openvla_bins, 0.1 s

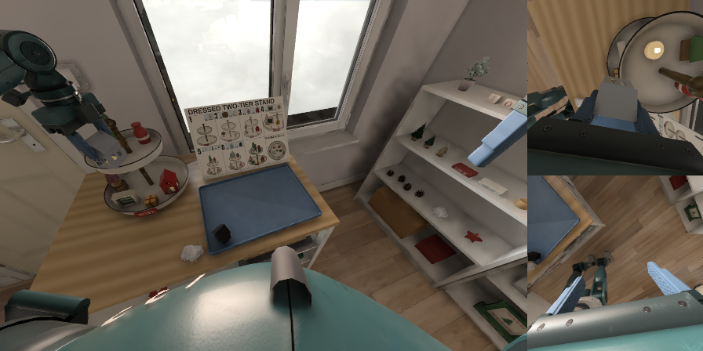R 362 -22 238, 0 70 72, 99 8 -7, 110. L -428 -75 464, 1 70 71, 9 -71 70, 55. Base. Head 6 46. Camera 579, 0 -70 -72

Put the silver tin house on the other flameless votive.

128 128 128 128 128 128 255 113 118 136 128 115 114 105 128 128 128 128 128
